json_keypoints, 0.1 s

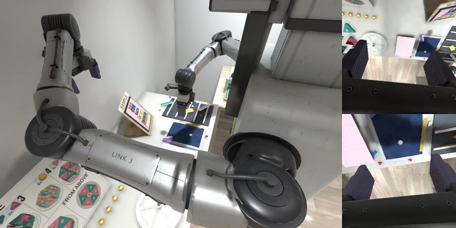R 330 -251 205, 0 0 -100, 5 -100 0, 94. L 606 35 465, 0 0 -100, 0 -100 0, 94. Base. Camera 112 383 763, 32 -67 -67, -92 -40 -4
{"right": {"points": [330.6, -251.0, 325.2, 327.0, -194.0, 205.3, 333.2, -307.9, 205.1]}, "left": {"points": [605.8, 34.7, 585.0, 605.8, -22.3, 465.0, 605.8, 91.7, 465.0]}, "base": [0.0, 0.0, 0.000]}

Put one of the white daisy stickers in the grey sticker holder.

{"right": {"points": [322.6, -250.9, 310.7, 323.7, -213.8, 190.8, 320.9, -287.7, 190.7]}, "left": {"points": [605.9, 34.8, 584.9, 605.8, -22.2, 464.9, 605.7, 91.8, 465.0]}}
